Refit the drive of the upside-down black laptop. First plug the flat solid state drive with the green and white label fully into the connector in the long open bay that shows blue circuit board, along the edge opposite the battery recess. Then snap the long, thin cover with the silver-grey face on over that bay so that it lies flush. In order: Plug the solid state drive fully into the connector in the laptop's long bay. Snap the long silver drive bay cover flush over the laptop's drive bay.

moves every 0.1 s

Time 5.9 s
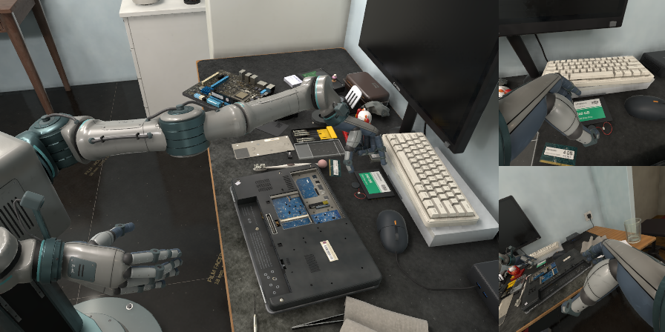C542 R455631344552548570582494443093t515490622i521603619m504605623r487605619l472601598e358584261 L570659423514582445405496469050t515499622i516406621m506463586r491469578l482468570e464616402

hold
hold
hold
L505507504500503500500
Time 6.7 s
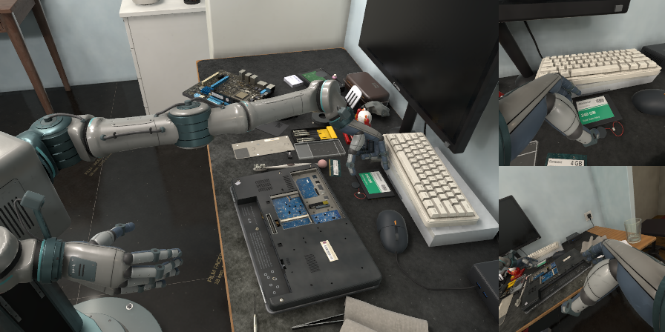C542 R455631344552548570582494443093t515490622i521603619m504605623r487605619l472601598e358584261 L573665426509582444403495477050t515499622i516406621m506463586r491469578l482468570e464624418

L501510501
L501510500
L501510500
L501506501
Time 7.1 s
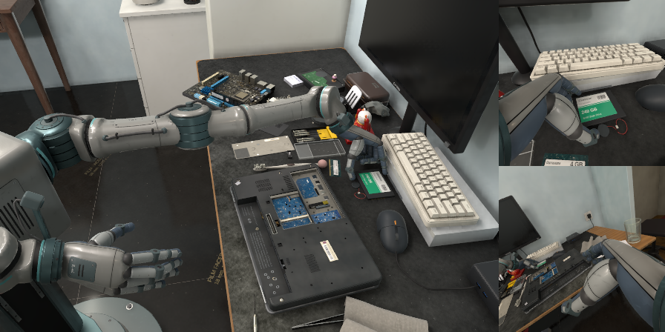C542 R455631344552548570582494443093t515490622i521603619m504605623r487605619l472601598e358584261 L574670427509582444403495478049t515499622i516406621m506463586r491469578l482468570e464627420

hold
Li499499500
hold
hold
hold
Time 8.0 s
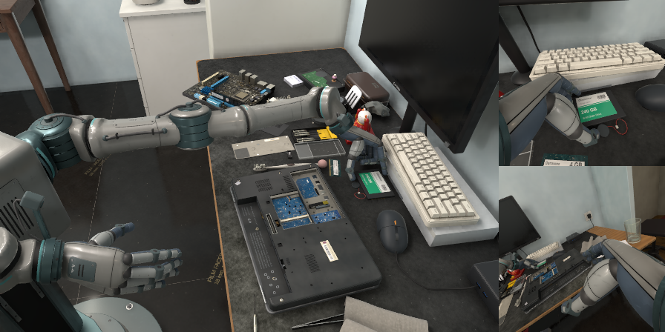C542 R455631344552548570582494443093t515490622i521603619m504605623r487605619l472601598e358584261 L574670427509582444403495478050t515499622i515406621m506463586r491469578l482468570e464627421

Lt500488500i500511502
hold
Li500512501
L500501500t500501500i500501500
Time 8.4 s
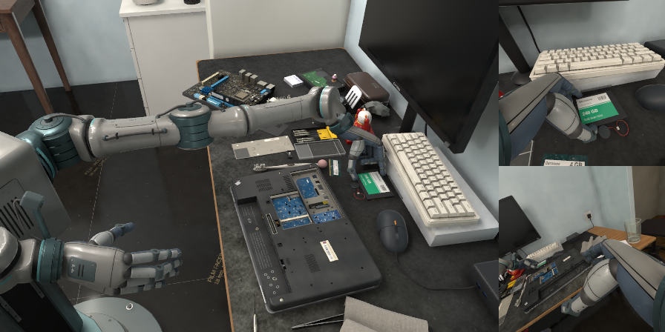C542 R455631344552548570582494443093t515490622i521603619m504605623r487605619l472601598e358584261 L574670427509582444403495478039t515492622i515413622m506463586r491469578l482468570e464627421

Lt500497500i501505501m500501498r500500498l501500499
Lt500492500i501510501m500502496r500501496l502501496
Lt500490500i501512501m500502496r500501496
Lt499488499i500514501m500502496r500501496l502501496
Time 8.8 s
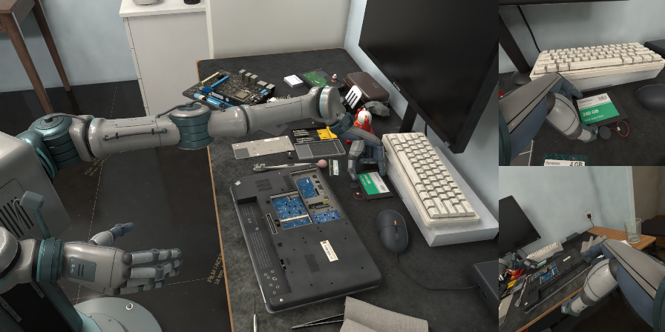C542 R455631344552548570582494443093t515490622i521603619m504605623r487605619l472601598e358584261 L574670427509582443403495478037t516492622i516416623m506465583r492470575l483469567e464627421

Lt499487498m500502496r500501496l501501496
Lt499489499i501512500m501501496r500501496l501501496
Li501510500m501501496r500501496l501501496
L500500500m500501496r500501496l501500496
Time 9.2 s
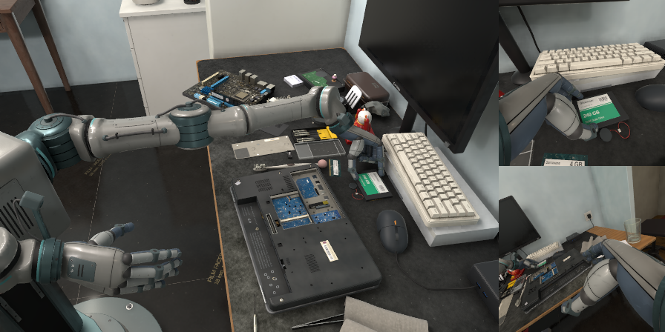C542 R455631344552548570582494443093t515490622i521603619m504605623r487605619l472601598e358584261 L573670427509582443403495478033t517491622i516418623m507467578r492471571l483470562e464627421

L500498500m500501496r500501496
L499494500i500511500m500501496r500501496
L498489499500500499500m500501496r500501496l500499498
L494484498
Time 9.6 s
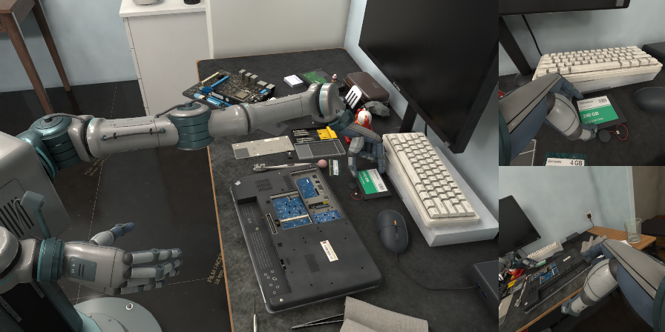C542 R455631344552548570582494443093t515490622i521603619m504605623r487605619l472601598e358584261 L573667427509582443403495478032t515490623i515418623m507468573r492472567l484470558e464625418

L488478497t501489499m500500497r500500497l500499499
L479474495501499500500
L468475492502498499500
L460479490502498499500m500499499r500499498
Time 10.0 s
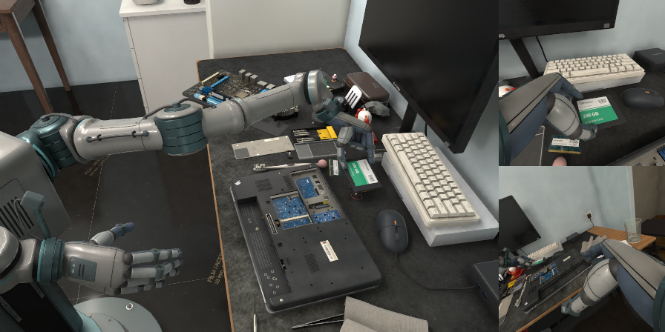C542 R455631344552548570582494443093t515490622i521603619m504605623r487605619l472601598e358583261 L564657425512582444403497476032t515491623i515418623m507468570r492472565l483469557e463613400

L455485490502498499500
L453492490502498500500e481482455
L452497489
L455499490501499500500
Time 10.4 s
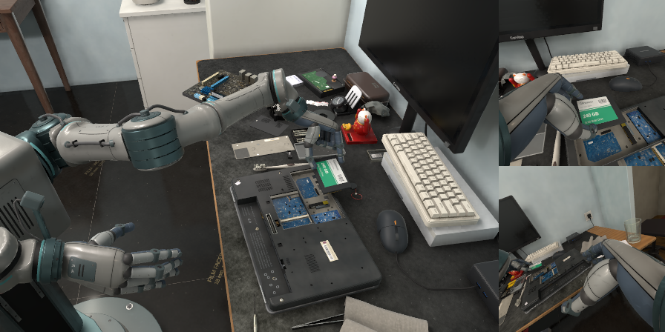C542 R455631344552548570582494443093t515490622i521603619m504605623r487605619l472601598e358583261 L544653421515583447404500472033t515491623i515418623m507467570r492471565l483469557e454604380

L463500492501499500500t502489498r499500498
L474500494
L488501498500500501500
hold
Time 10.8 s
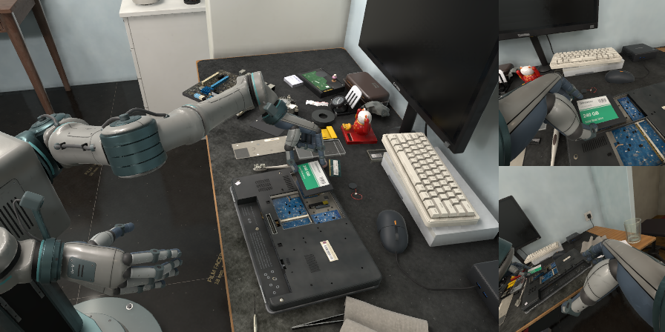C542 R455631344552548570582494443093t515490622i521603619m504605623r487605619l472601598e358583261 L533653418517584448404501470033t516490622i515418623m507467570r492471564l483469557e448601372

hold
hold
L502503500502502499500
L504506501504503499500
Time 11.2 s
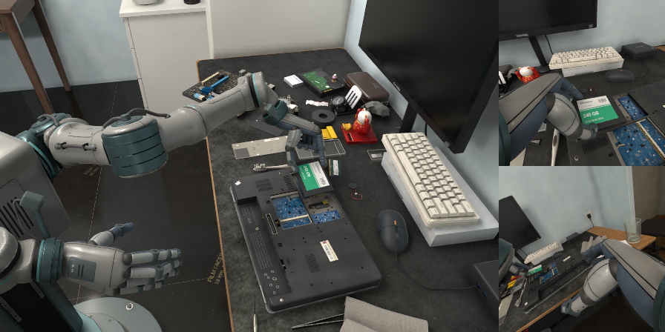C542 R455631344552548570582494443093t515490622i521603619m504605623r487605619l472601598e358583261 L533654419516585449404502472033t517490622i515418623m507467570r492471564l483469557e449601372

L503508501504502499500
L501507500
L498505499500499501500
L498503500499499502500
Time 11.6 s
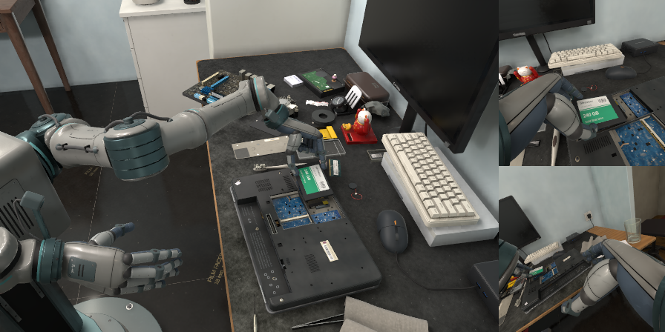C542 R455631344552548570582494443093t515490622i521603619m504605623r487605619l472601598e358583261 L534656419516586451404502473033t517490622i515418623m507467570r492471564l483469557e449603372

L499503500499499504500
L501504501498499506500
L502505500498499506500
L502505500499499504500
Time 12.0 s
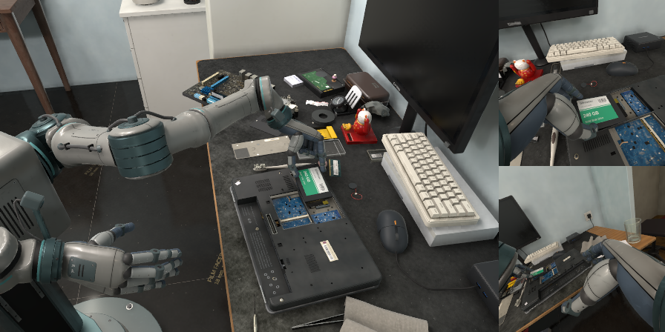C542 R455631344552548570582494443093t515490622i521603619m504605623r487605619l472601598e358583261 L534658419510586450404494471033t517490622i515418623m507467570r492471564l483469557e450603373

L501505499
L500504499
L500502499
hold
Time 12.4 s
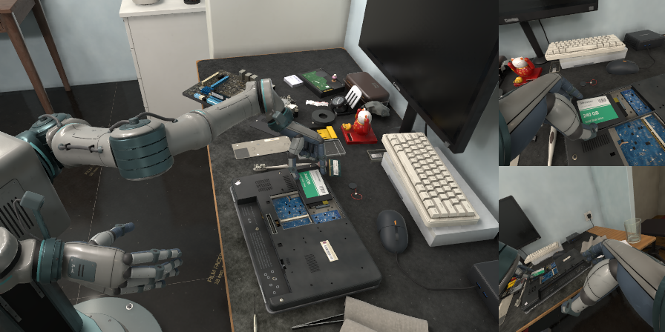C542 R455631344552548570582494443093t515490622i521603619m504605623r487605619l472601598e358583261 L534660418509586450404493471033t517490622i515418623m507467570r492471564l483469557e451604373

hold
Lt500495499i500505500r500500499
Lt499500500i499500500r500500501l501500500
Lt500502500i500498500r499500500l499500500
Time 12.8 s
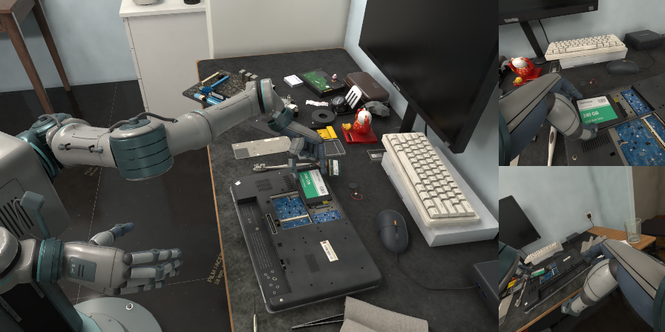C542 R455631344552548570582494443093t515490622i521603619m504605623r487605619l472601598e358583261 L534660418509586450404493471034t516490622i514416623m507467570r492471565l483469557e451604373

Lt500505500i500496500r500500499l499500500
Lt500506500i501495500m500500505r500500503l500500503
Lt499503500m500498509l501500504
Li500497500m500498509r500498509l500500507
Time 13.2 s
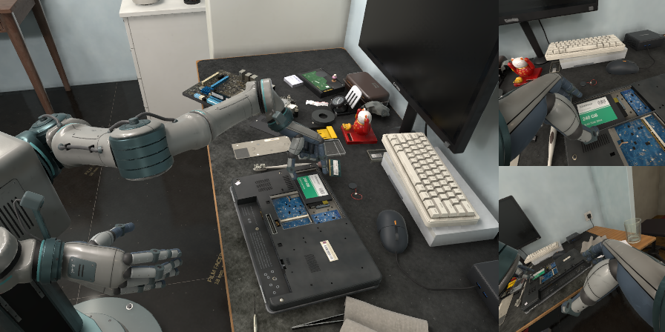C542 R455631344552548570582494443093t515490622i521603619m504605623r487605619l472601598e358583261 L534659418509586450404493471042t516496622i515412622m507467576r492471568l482469559e451604373

Lm499497509l500499509
Lm499498507r500499505l500499506
Lm500498506r500499505l500499506
Lm500499504
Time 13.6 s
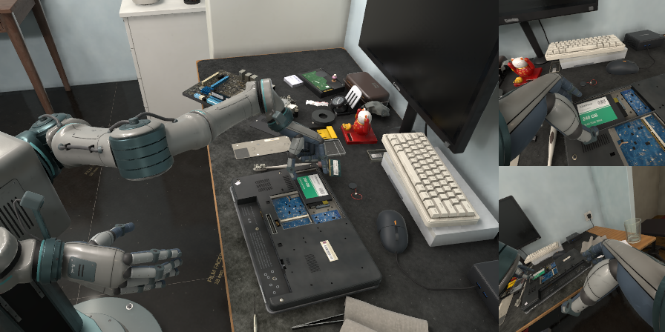C542 R455631344552548570582494443093t515490622i521603619m504605623r487605619l472601598e358583261 L534659418509586450404493471043t516495622i515410622m506464585r492469576l482468568e451604373

Ll500499504
hold
L502497499502500499500
L505491497505500495500
L509490496508500491500
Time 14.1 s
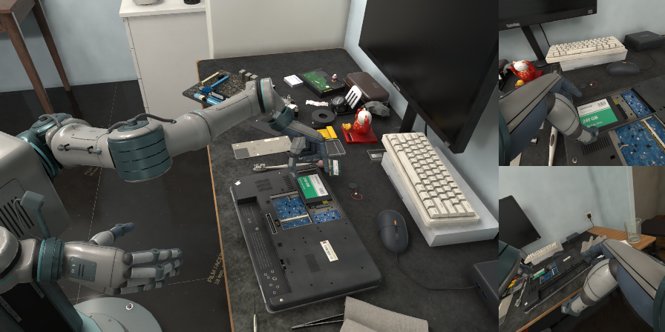C542 R455631344552548570582494443093t515490622i521603619m504605623r487605619l472601598e358583261 L535658418511587451404496471043t516495622i515410622m506464586r492469578l482467570e450604372

L512494496511501489500
L513498496512501489500
L513500496512500488500e494515485
L511502496510500490500e495516487
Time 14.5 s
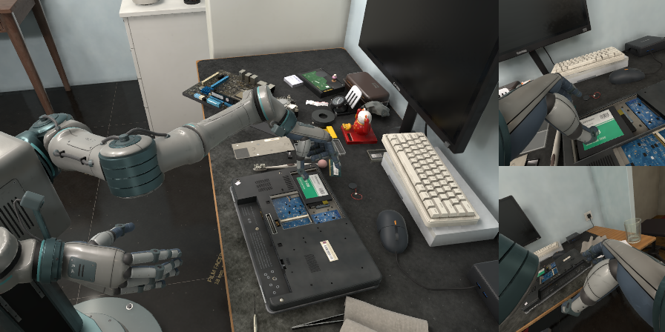C542 R455631344552548570582494443093t515490622i521603619m504605623r487605619l472601598e358583261 L540656417525591466405516473043t516495622i515410622m506464586r492469578l482467570e447608366

L507505497506500494500
L504507498503500497500
L502508498
L501509498
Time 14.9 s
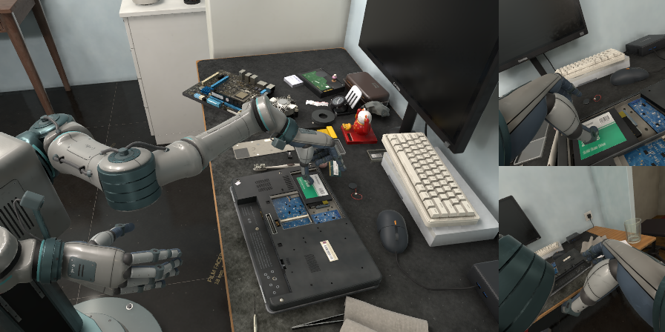C542 R455631344552548570582494443093t515490622i521603619m504605623r487605619l472601598e358584261 L543659416532591473407526475043t516495622i515410622m506464586r492469578l482467570e446612364

L500510498
L500515498t499500500
L501521499
L502524499
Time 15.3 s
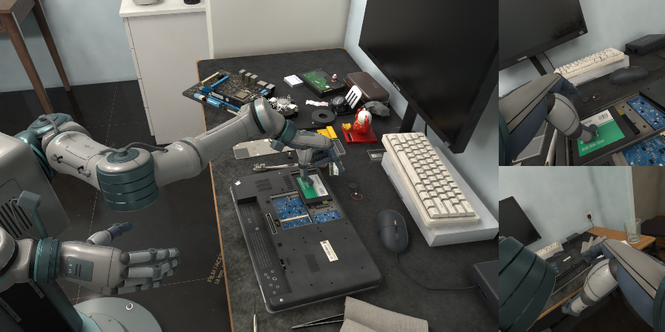C542 R454630344552548570582494443093t515490622i521603619m504605623r487605619l472601598e358584261 L542660416533590473407526475040t517492621i515410622m506464586r492469578l482467570e446613364

Lt497504501
hold
Lt494506502
L505520497t493507502
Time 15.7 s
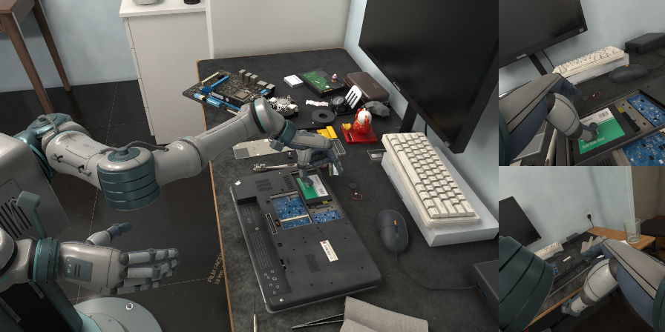C542 R454631344552548570582494443093t515490622i521603619m504605623r487605619l472601598e358584261 L542660416531591472406524475039t518491621i515410622m506464586r492469578l482467570e447612364

Lt493508502
L505520497t492509502
R505500501 L505518497t492510502
R505494500e500492500 L505513497t491510502e500504496
R504486500e500483500 L504505497t491511501e500496496
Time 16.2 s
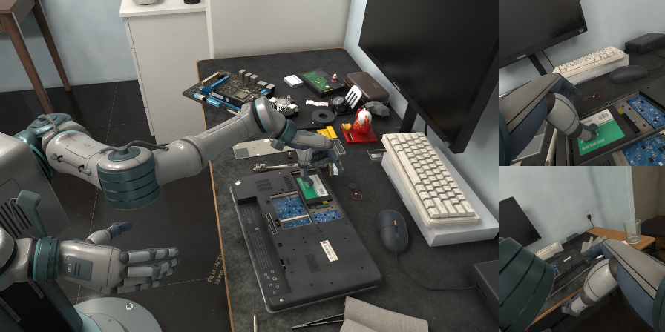C542 R455629344552548570582494443093t515490622i521603619m504605623r487605619l472601598e358582261 L543660416531591472406524475040t516492622i515410622m506464586r492469578l482467570e447612364

R503479501e499478500 L503494498e499487497
R501475501e497477501 L501483499e499482498
R500476500e498478501 L500477500t499503499e499480498
R499478500e500479500 L499477500t504496499e500480499
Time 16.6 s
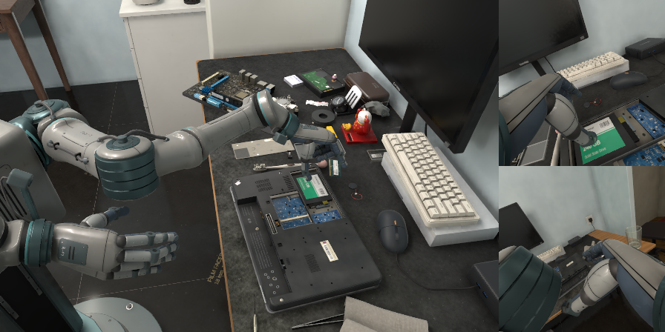C542 R455619344552548570582494443093t515490622i521603619m504605623r487605619l472601598e357573261 L543653415532591473407525475049t509501623i515410622m506464586r492469578l482467570e446604363

R500480500e501479500 L500480500t505494500e500480500
R501481500e501479500 L501481500t504495500e500479500
R500481500e501480500 L500481500e500480500
R499483500e502481499 L500482500e501481500
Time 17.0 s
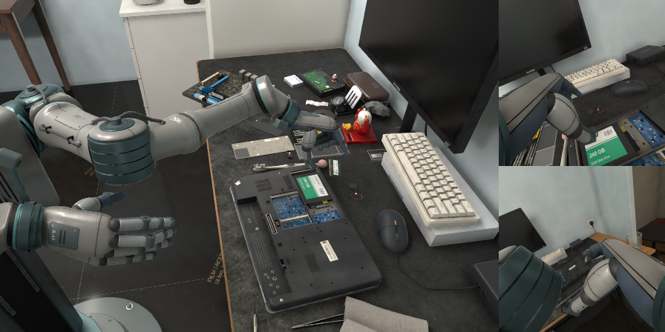C542 R456610344552548570582494443093t515490622i521603619m504605623r487605619l472601598e357564261 L543645415532591473407526475043t514496622i515410622m506464586r492469578l482467570e446595363

R499489500e504485498 L500488500e501486500
Lt501500500
R501500500
hold
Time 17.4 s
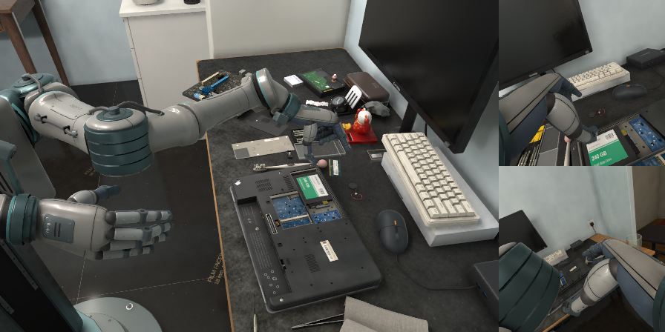C542 R455608344552548570582494443093t515490622i521603619m504605623r487605619l472601598e358560261 L543642415532591473407526475043t515495622i515410622m506464586r492469578l482467570e447592363

hold
hold
L500500501
L501499504500499499500
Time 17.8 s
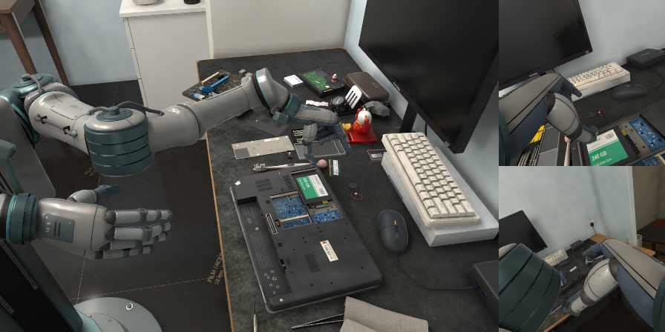C542 R455607344552548570582494443093t515490622i521603619m504605623r487605619l472601598e358560261 L543642415532591473407526475043t515495622i515410622m506464586r492469578l482467570e447592363

L503496511501497496500e502495504
L504492520502495494500e503493506
R500500500 L505488531503492492500e505492509
L504486540504489490500e506490511
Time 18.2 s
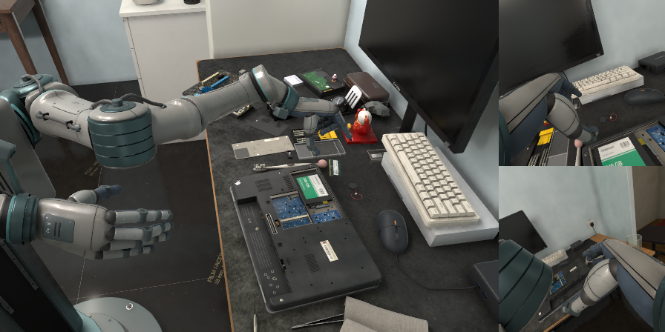C542 R455607344552548570582494443093t515490622i521603619m504605623r487605619l472601598e358560261 L545639422540589477410532470043t515495622i515410622m506464586r492469578l482467570e448589366

L501486550505485489500e506487513
L497486559505481489500e507485517
L490490565504477491500e507483520
L481496570503473494500e506481522
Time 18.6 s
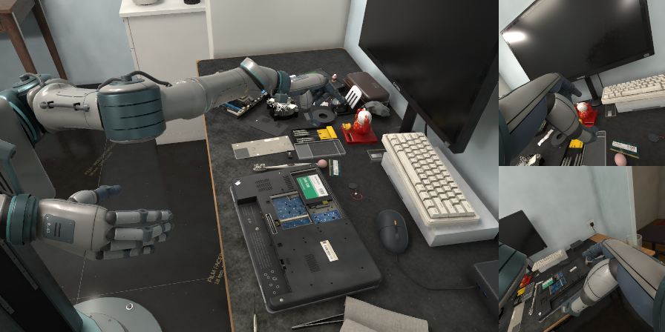C542 R455607344552548570582494443093t515490622i521603619m504605623r487605619l472601598e358560261 L545632450558581498429549449043t515495622i515410622m506464586r492469578l482467570e452583374

L476506565500471498500e505481523
L477518547495472503500e503483520
L481524528491475507500
L483526516489476508500
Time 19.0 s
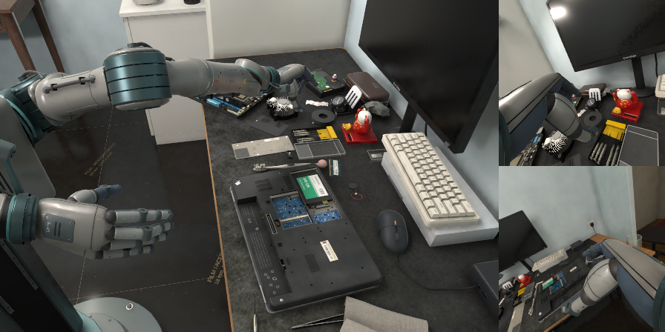C542 R455607344552548570582494443093t515490622i521603619m504605623r487605619l472601598e358560261 L536637471555582515452545425043t515495622i515410622m506464586r492469578l482467570e453574383

L482525509489477508500
L481524504489477509500
L480522499490479510500
L479519494490480510500e496485517
